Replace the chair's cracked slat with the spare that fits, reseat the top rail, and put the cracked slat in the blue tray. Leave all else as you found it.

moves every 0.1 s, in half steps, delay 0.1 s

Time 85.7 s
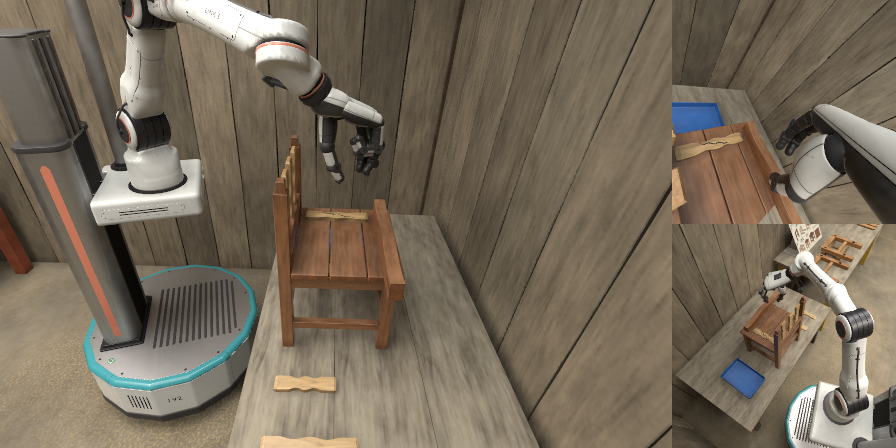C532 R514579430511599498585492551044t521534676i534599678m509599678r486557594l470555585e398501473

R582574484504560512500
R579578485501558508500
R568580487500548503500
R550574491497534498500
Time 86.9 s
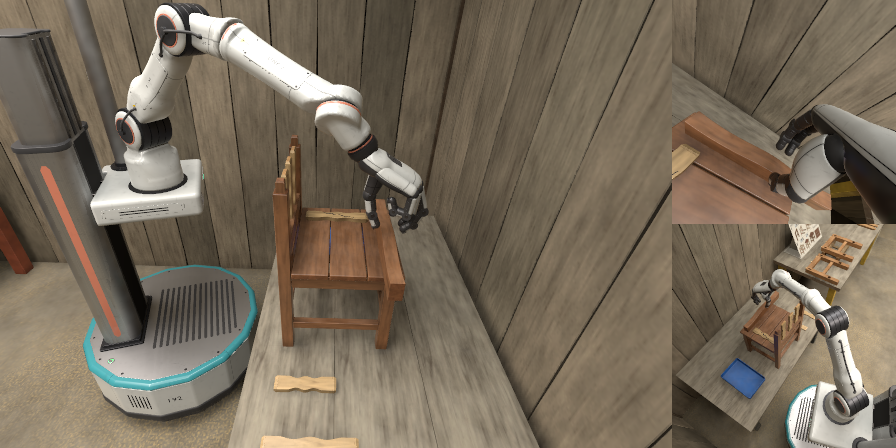C532 R536607426500600500600500499044t521534676i534599678m509599678r486557594l470555585e417514470

R499498502
hold
R498500503t500499500i500501500m500501500
R497512508
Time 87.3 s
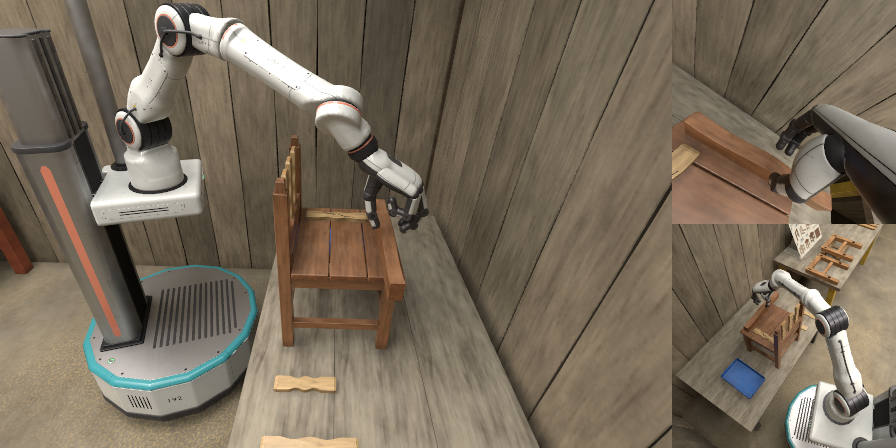C532 R536608426500600500600500499044t521534676i534599678m509599678r486557594l470555585e417514470

R498524513501498498500
R498538510
R498546503
R497544500
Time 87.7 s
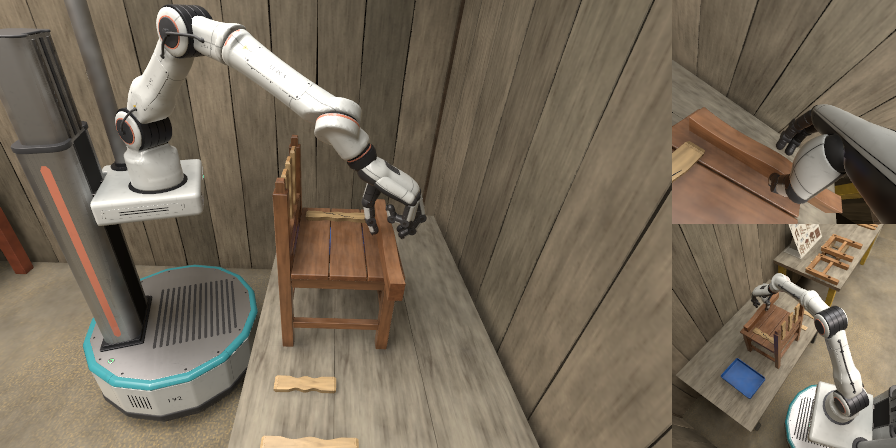C532 R536614428500600500600500499046t521533676i534600678m509600678r486557594l470555585e418515470

R499534502
R499518502
R497506500
R497496500
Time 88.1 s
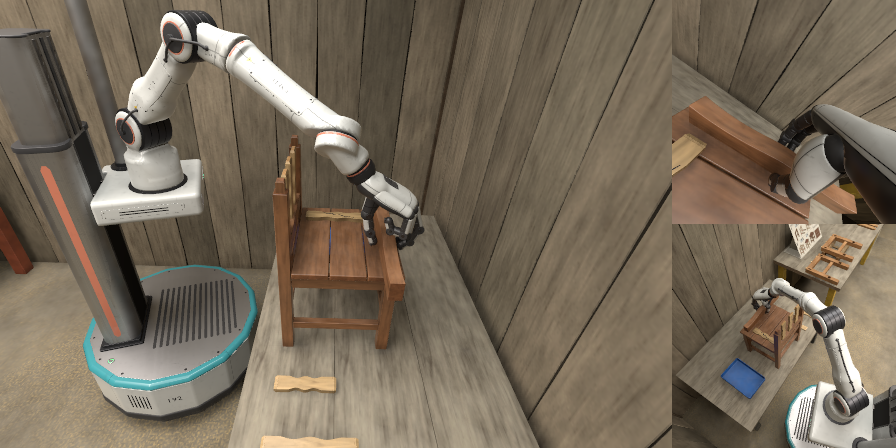C532 R537621428500600500600500499046t521533676i534600678m509600678r486557594l470555585e420517469

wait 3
R497496500
R497494500
hold
hold
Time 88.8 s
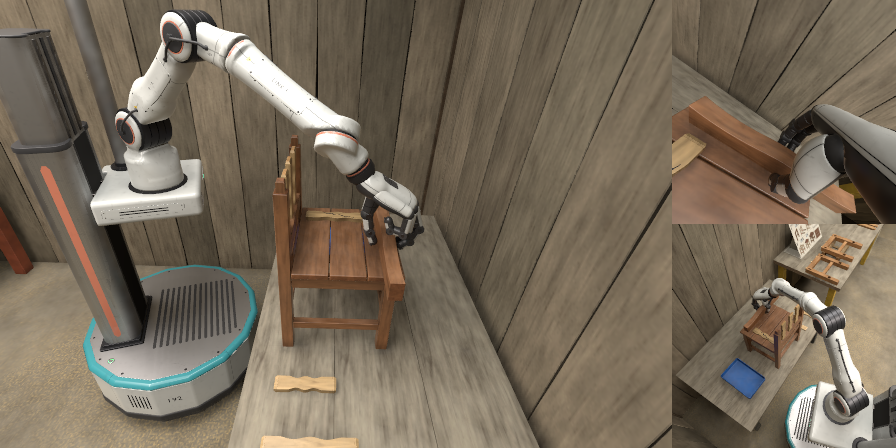C532 R536621428500600500600500499046t521533676i534600678m509600678r486557594l470555585e420517469

R496498502
hold
Rt500504500i500495500m500495500
hold
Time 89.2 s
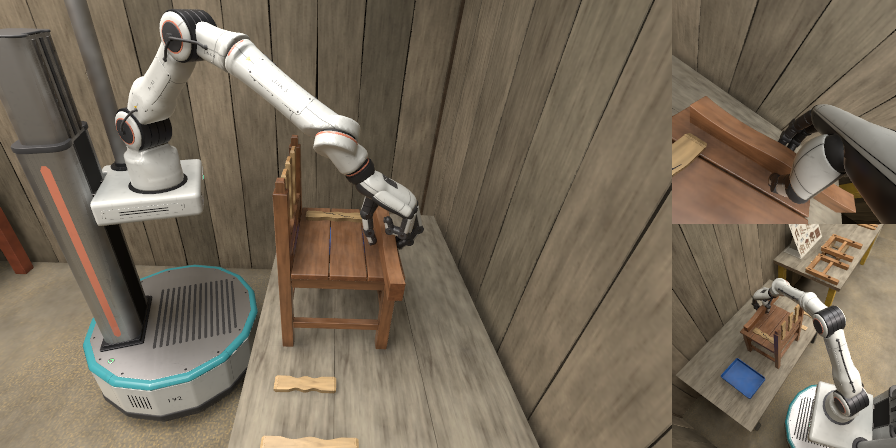C532 R536621428500600500600500499045t521533676i534600678m509600678r486557594l470555585e419517469

Rt500504500i500495500m500495500
Rt500503500i500495500m500495500
Rt500503500i500495500m500495500
Rt500503500i500495500m500495500
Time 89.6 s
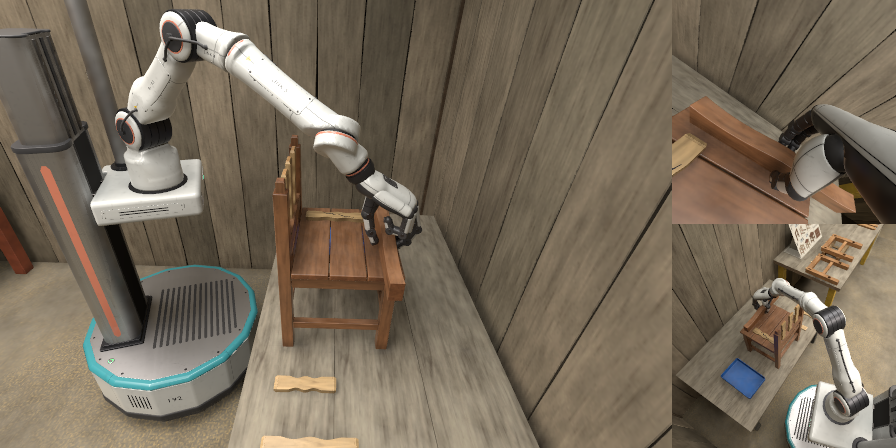C532 R536621428500600500600500499033t522538676i534592678m509593678r486557594l470555585e419517469

Rt500504500i500499500m499500500
Rt500504500m500501500
Rt500510498i499493498m500494498r500500498l500500498
Rt502521494i498487496m500488496r500500496l500500496
Rt503530489i497482494m499484493r500500496l501500496
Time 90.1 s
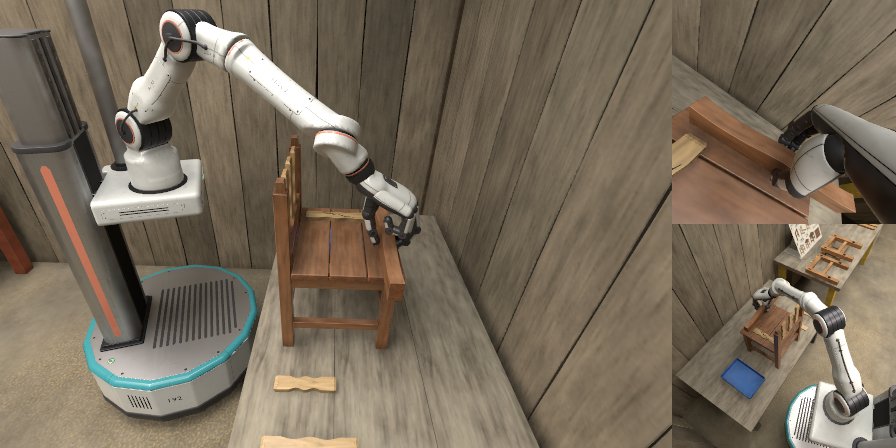C532 R536621428500600500600500499028t522541677i534590678m509591678r486557592l470555584e419517469

Rm499485494r500500496l501501496
R497488500t503530490i497482495m499484494r500500496l501501496
R497474500r500501496
R498460499r500501496l500501497
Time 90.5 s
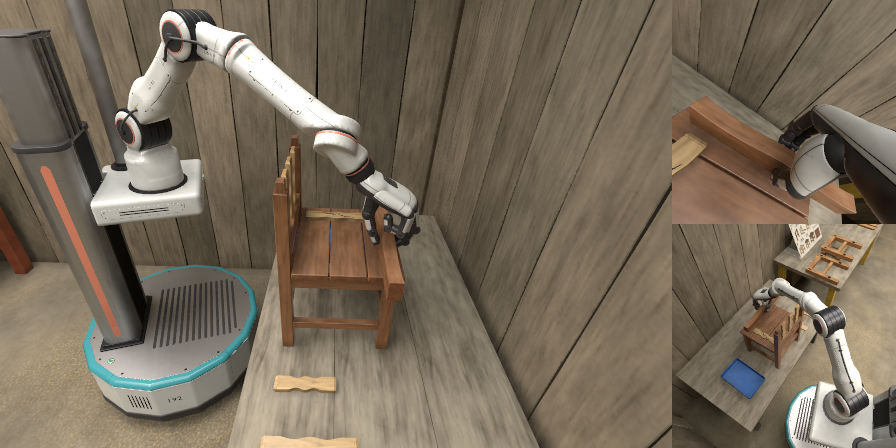C532 R536620428500600500600500499026t522542676i533589678m509589678r486557587l470556578e419517469

R499458502m499485494r500501496l500501497
R499466502
Ri498483494r499501497l500501497
hold
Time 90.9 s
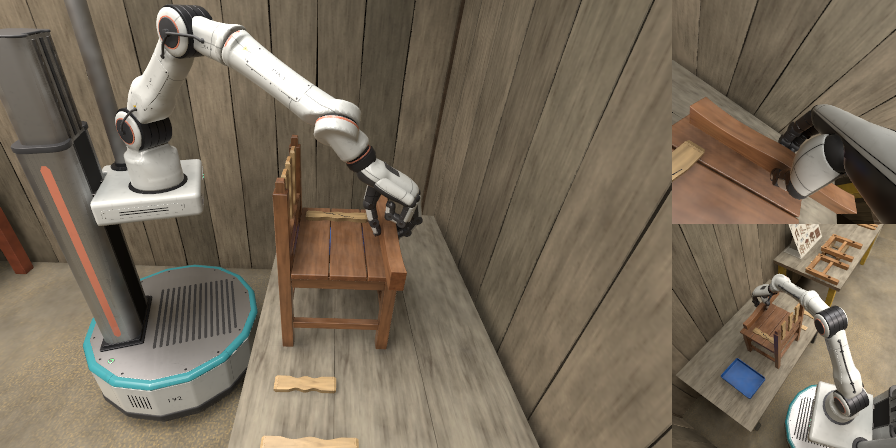C532 R536613428500600500600500499026t521542676i533589678m509589678r486558583l470557575e418515470

Rr499502498l500501498
R497494500
R492486501
R483472503r500502499l500501499
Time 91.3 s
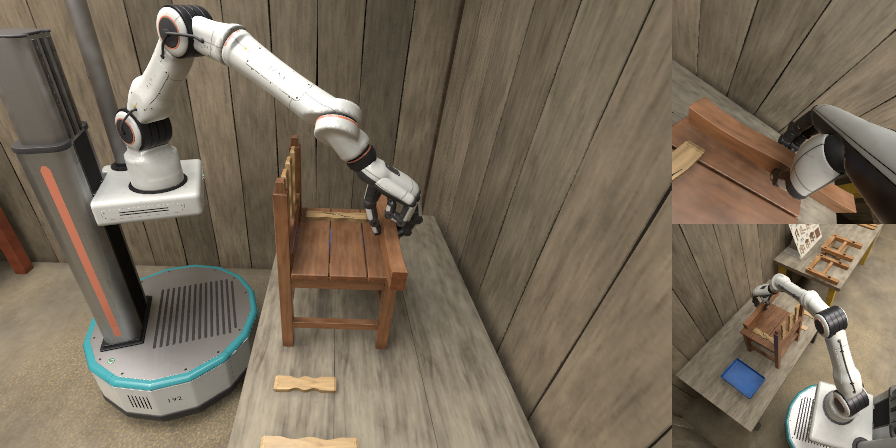C532 R536613428500600500600500499026t521542676i534589678m509589678r486560580l469559573e418515470

R468450507
R452430510
R438408512
R424394515
